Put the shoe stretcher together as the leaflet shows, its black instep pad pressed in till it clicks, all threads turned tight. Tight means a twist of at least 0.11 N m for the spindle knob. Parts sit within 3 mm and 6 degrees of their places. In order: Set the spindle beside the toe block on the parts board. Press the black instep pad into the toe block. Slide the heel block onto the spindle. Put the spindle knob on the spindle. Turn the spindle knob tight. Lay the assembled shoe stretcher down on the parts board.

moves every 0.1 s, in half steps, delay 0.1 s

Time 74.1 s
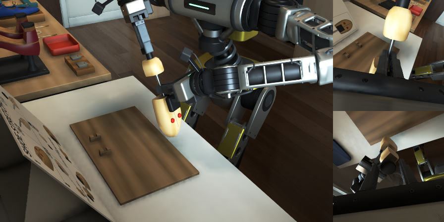C532 R487601485531592476468534588046e440539563 L494626480427541554560500580007e604587443

R500500500467402527500
R500500500467402525500
R500500500467402525500e483530495
R500500500465402526500
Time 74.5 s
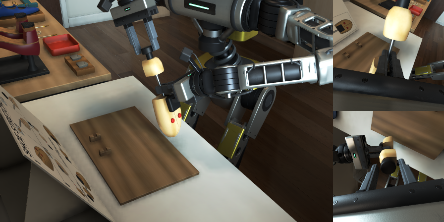C532 R487601485532592476410537522046e434549561 L494626480427541554560500580007e604587443

R502498500465404526500
R500500500467404527500
R500500500467402527500
R500500500467402527500e491524492
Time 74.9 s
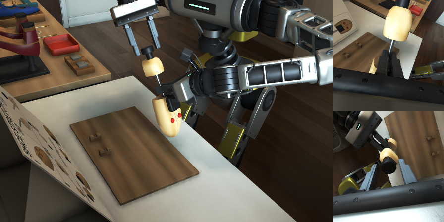C532 R487601485531592475417514446046e430556559 L494626480427541554560500580007e604587443

R500500500467402527500
R502500500467402527500
R502500500467404525500
R502500500469408525500e495518493
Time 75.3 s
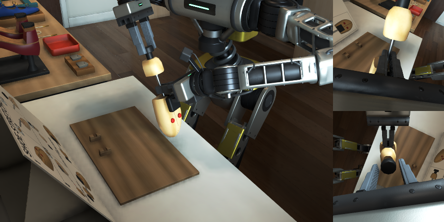C532 R487601485531592475476482405046e428562557 L494626480427541554560500580007e604587443

R500500500472418521500
R500500500483450513500
R498502500495484505460
R500500500500498500460
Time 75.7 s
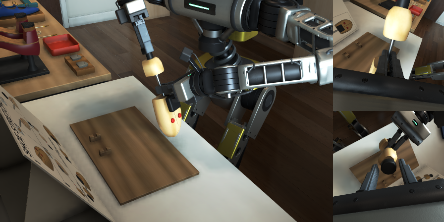C532 R487601485532592475526467409046e428564556 L494626480427541554560500580007e604587443

R502500500500502500460
R500498500500502500490
R500498500502504498490
R500500500507524493490
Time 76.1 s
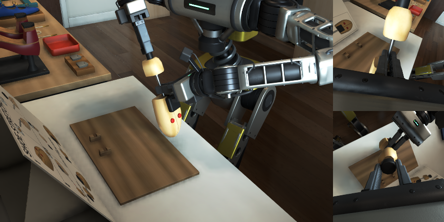C532 R487601485531592475525467409032e428564556 L494626480427540554560500580007e604587443

R502500500515548486500
R500500500524570482500
R500500500529586477500e506474509
R500500500531594475500
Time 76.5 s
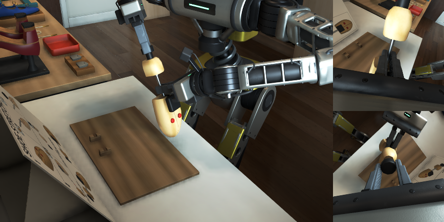C532 R487601485531592475482480404031e429560557 L494626480427541554560500580007e604587443

R500498500531594475500
R500500500531594475500
R500500500531596473500e510470510
R500500500531596475500
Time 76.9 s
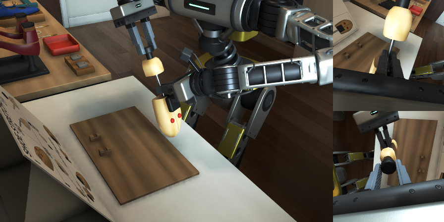C532 R487602485532592476421511439031e431554559 L494626480427541554560500580007e604587443

R500498500533596475500
R500500500533596475500
R500500500531594475500
R500500500531594475500e521466510
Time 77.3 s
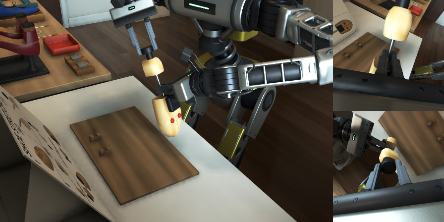C532 R487602485532592476407535511032e433549561 L494626480427540555560500580007e604587443

R500500500531592477500
R500498500526578480500
R500498500521560485500
R500500500512534492500
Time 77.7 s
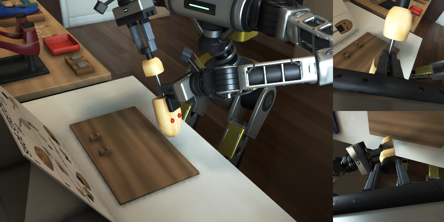C532 R487602485532592476440539570032e438542562 L494626480427541555560500580007e604587443

hold
hold
R500500500500500500514
hold
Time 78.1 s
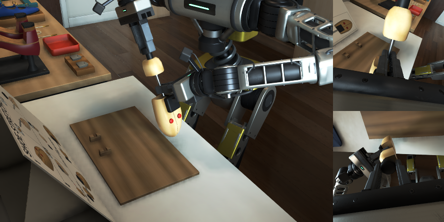C532 R487602485531592476448538577031e438542562 L494626480427541555560500580006e604587443

hold
hold
R500500500498496502500
R500500500488468508500
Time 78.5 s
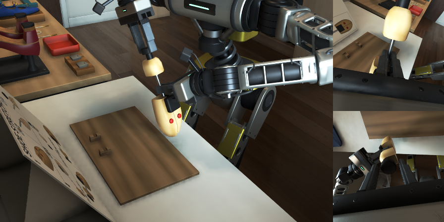C532 R487602485531592475447538576045e438542562 L494626480427541554560500580006e604587443

R500500500479440517500
R498500500474428520500
R500500500476430518500
R500500500486456512500
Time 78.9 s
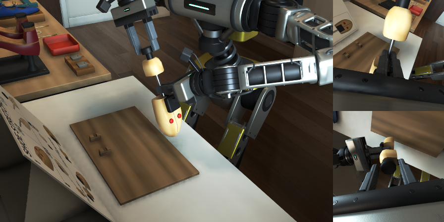C532 R487602485531592475414538533045e434547561 L494626480427541554560500580006e604587443

R500500500495486503460
R500498502500498500460
R500498500500500500460
R500500500500502500490
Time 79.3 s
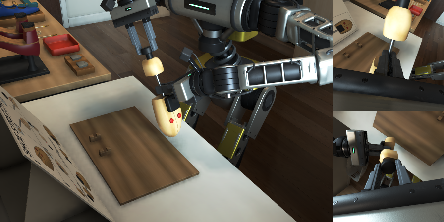C532 R487602485532592476411538527032e434548561 L494626480427540554560500580006e604587443

R500500500500502500490
R500500500500500500490
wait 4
L500500500500500500540
L500500500500500500540
